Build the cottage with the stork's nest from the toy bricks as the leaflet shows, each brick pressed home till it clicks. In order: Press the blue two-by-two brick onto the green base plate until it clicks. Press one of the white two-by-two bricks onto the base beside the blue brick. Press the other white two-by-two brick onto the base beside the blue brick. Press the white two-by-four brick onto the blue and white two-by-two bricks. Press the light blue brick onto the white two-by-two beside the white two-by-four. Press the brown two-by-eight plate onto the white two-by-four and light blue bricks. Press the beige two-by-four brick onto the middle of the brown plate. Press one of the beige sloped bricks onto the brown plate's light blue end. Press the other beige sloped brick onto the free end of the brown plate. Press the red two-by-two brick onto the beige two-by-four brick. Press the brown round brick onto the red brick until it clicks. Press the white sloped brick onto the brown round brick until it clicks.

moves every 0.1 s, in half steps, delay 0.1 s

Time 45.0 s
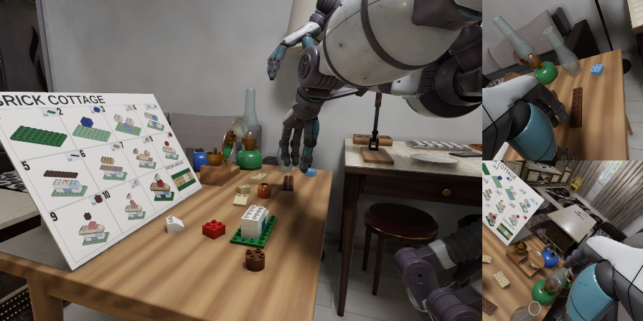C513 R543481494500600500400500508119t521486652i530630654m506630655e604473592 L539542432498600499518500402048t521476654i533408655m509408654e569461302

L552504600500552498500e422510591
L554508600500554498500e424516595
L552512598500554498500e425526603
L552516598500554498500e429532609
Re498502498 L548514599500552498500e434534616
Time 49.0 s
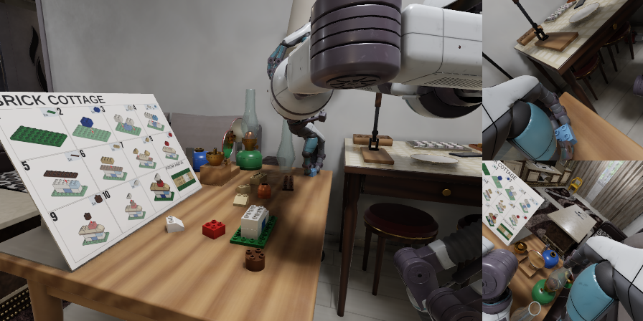C513 R543481494500600499400500508119t521486652i530630654m506630655e604473592 L559560480500600500436500423025t522464653i533418654m509419654e537481353

L498480496
L497460488500498500500
L488450463500488500500e517462453
L478452435500474500500e530454419
L462458414500456500500e546454388
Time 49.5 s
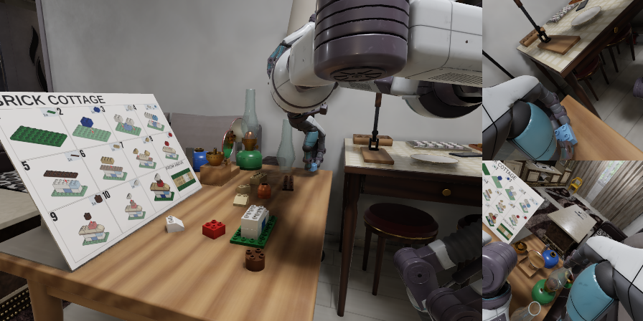C513 R543481495500600499400500508119t521486652i530630654m506630655e605473593 L557551473500600500443500418025t522464653i533418654m509419654e541474344

L452466403500442498500e559456373
L442470398500436498500e569450376
L442474398500436500500e577452379
L444480398500436500500e580462389
L444484396500436500500e580474402
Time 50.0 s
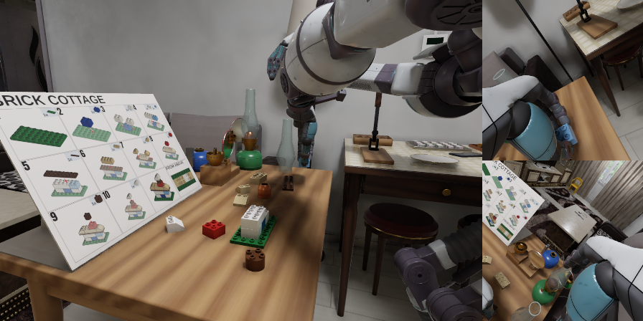C513 R543481494500600499400500508119t521486652i530630654m506630655e605473593 L544545450500600501488501401025t522464653i533418654m509419654e559463313

L444492394500436500500e582482408
L444496394500436502500e581490416
L446500394500436502500e581500420
L446500394500436500500e576524425
L447502392498436500500e569544435
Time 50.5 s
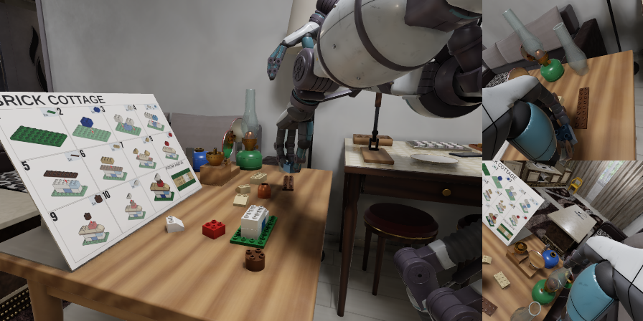C513 R543481494500600499400500508119t521486652i530630654m506630655e605473593 L531543423500600502544502410025t522464653i533418654m509419654e579463291

L443502392498436500500e564538444
L440502393498436500500
L440500399500438502500
L445506410498444502500
L451510427498452500500e520508486
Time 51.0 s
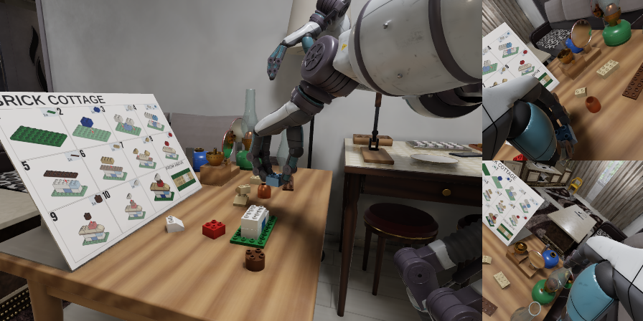C513 R543481494500600499400500508119t521486652i530630654m506630655e605473593 L516543396500600503585501447025t522464653i533418654m509419654e594472280

L465518452498468500500
L480522476498484502500
L491518491
hold
hold
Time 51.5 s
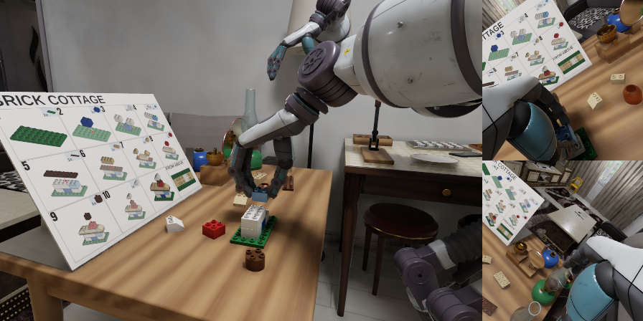C513 R543481494500600499400500508119t521486652i530630654m506630655e605473593 L510547387499600502594501465025t522464653i533418654m509419654e595473279

hold
L502510500498502500500
L502520500
L500524498500502500500
L496522496
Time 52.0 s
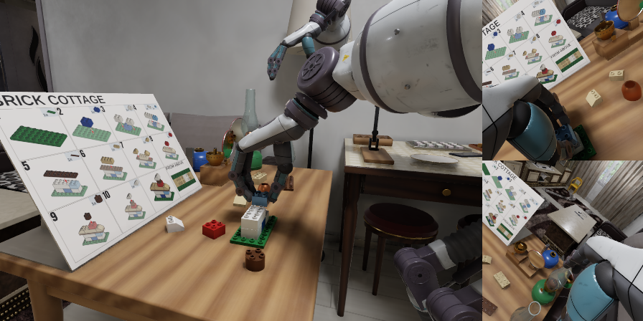C513 R543481494500600499400500508119t521486652i530630654m506630655e605473593 L510550387499600501593501464025t522464653i533418654m509419654e594474279

L498520496
L500518498
L500518500
L500520500
L500520500
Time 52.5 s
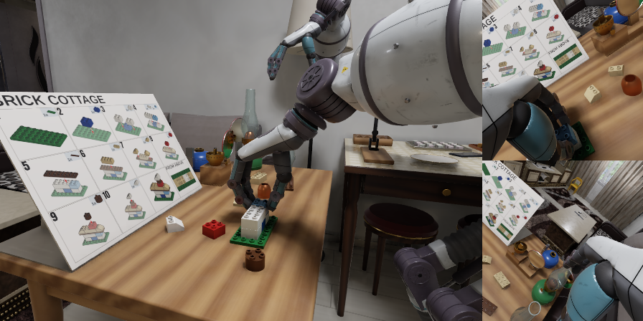C513 R543481494500600499400500508119t521486652i530630654m506630655e605473593 L510554386499600501593502464025t522464653i533418654m509419654e594476279

hold
hold
L500506500t501482495i499509498m500509497
L500500500t500499500i500500501m500501500e500492498
L500498500t500501500i500499500m500499500
L502498500
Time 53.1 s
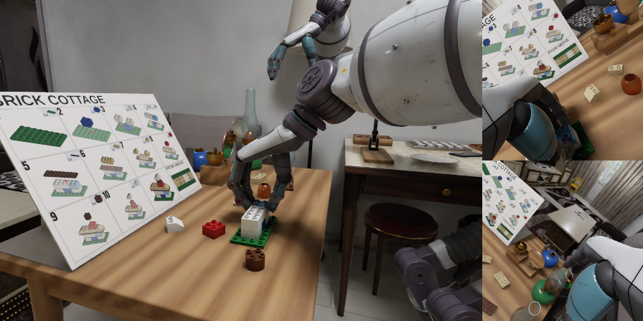C513 R543481494500600499400500508119t521486652i530630654m506630655e605473593 L510554386499600501593501464029t522467653i533417655m509418655e594475279

L502496500t500500499i500499499m500499499
L500492500
L500486500t500504500i500495500m500495500
L500478500t500509500i500491500m500491500
L500470500t500510500m500491500
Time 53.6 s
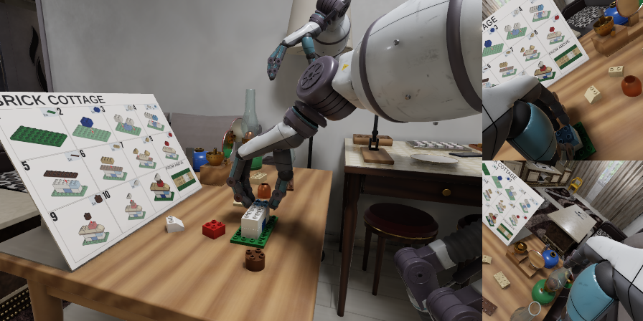C513 R543481494500600499400500508119t521486652i530630654m506630655e605473593 L510552386499600501593501464038t522470653i533412654m509413654e595474279

L500464500t500506500m500495500
L500464500i501500500m500499500
L500466500
L500474500t500499500
L500482500
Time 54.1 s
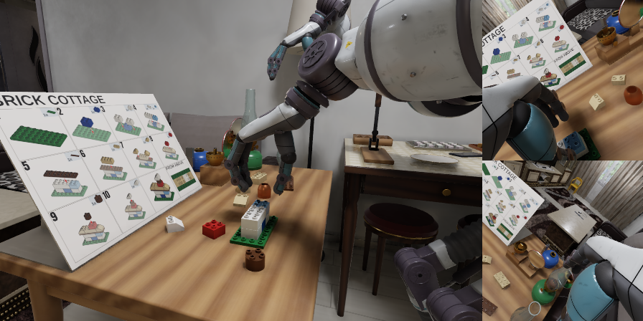C513 R543481494500600499400500508119t521486652i530630654m506630655e605473593 L510543386499600501593501464048t522476653i534408654m509408654e596472278

L500492500
hold
L500500500
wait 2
Lt500504501i499494502m500505498
Lt499516503i495482503m498521485
Lt500525502i492472501m498536461
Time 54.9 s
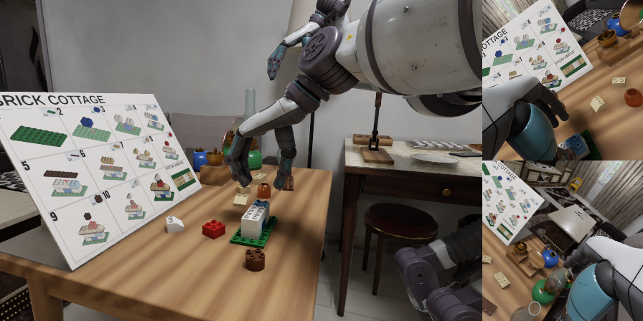C513 R543481494500600499400500508119t521486652i530630654m506630655e605473593 L510542386499600501593501464052t521481654i533401656m508416650e596472278

Lt500532498i491474498m500530449
Lt501524496i493480495m501515457
Lt500514497i495489497m501503476
hold
hold
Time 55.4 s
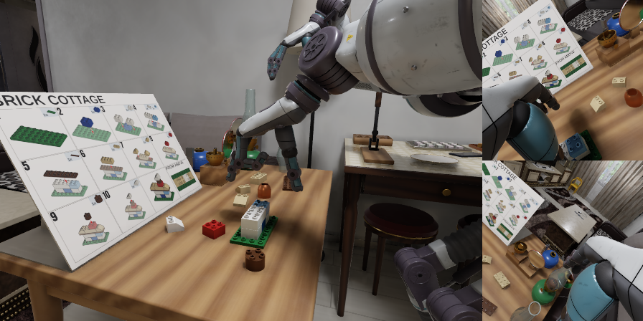C513 R543481494500600499400500508119t521486652i530630654m506630655e605473593 L510542386499600501593501464085t521514652i522371653m508446594e596472278

L508500519t500497501i499509502e487488511
L518500542500498500500t500494501i499513502e472484519
L525502567498496500500t500491501i500514501e453484529
L530506581498494500500t500490501i500511500e437482544
L532512596498494500500t500490500i500510500e422478558
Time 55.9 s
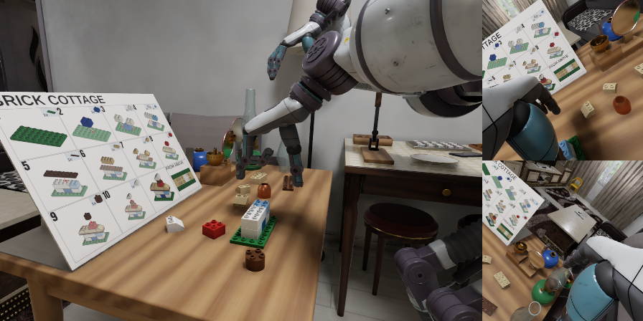C513 R543481494500600500400500508119t521486652i530630654m506630655e605473593 L515542398499600501594501466068t521505653i521386654m508446593e587469284

L536516604500492500500t500489500i500510499e412482574
L539516609500492500500t500489500i500511493e410482579
L543516609500492500500t500490499i502511487e408486591
L543512609500492500500t501490495i503510483e409488601
L545516607498492498500t502489487i503508487e411494608
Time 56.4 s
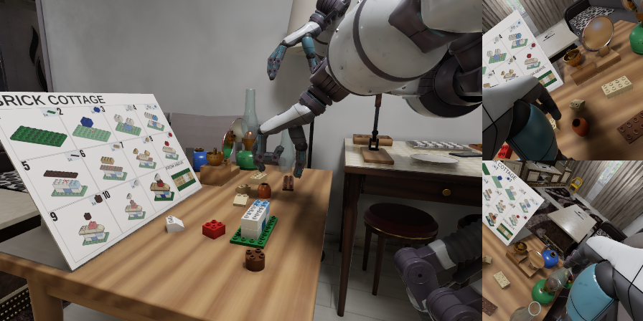C513 R543481494500600500400500508119t521486652i530630654m506630655e605473592 L525546425499600500596501473042t522488652i523405642m508446593e564464305

Re498502500 L543520607500492498500t502489482i501503493e416496616
L540524605500492500500t501492485i500502498e421502621
L535532590498494500500i500501500e435512610
L527526575500494500500t500499501i500502500m500500499e450514593
L519530546500496500500t500494501i501507498m500500497e468518561
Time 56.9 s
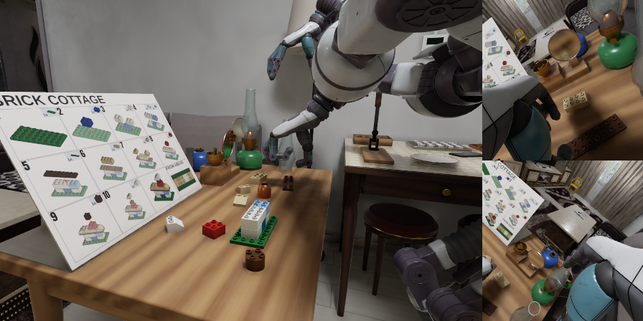C513 R543481495500600500400500508119t521486652i530630654m506630655e604473592 L534553450500600500598500480028t524476634i525410635m508446593e546466334

Re500496500 L510528523t500499499i500501500m501500500e483516532
L503518506t500498498i500502499m501500500
L500506502i499496501m500500501
hold
hold
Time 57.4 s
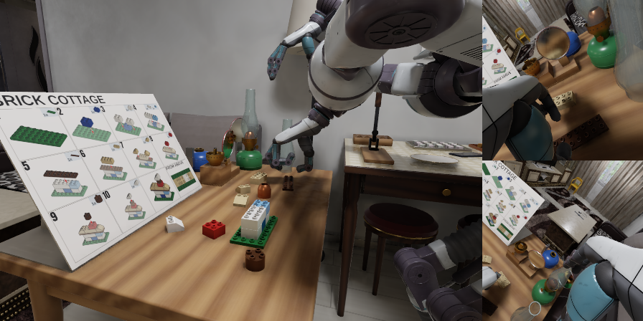C513 R543481494500600499400500508119t521486652i530630654m506630655e604473592 L536556453500600500598500481025t524473634i525410635m508446592e544468338

L502514504
L503528510t500500499
L503542510e490528519
L502546504e492528515
L502540500e495524510
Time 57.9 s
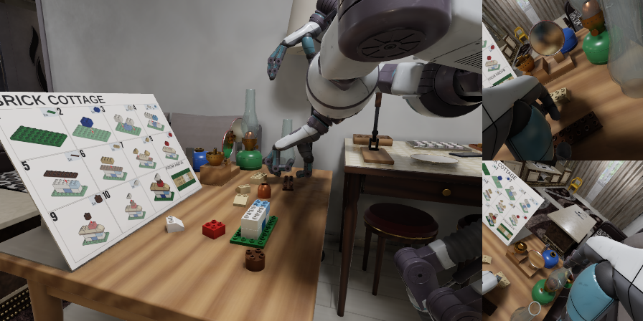C513 R543481494500600499400500508119t521486652i530630654m506630655e605472593 L536563455500600500598500481025t524473633i525410635m508446592e542473341

L502528500e496520504
L498510500e500506504
L500504500
Li500500501
hold
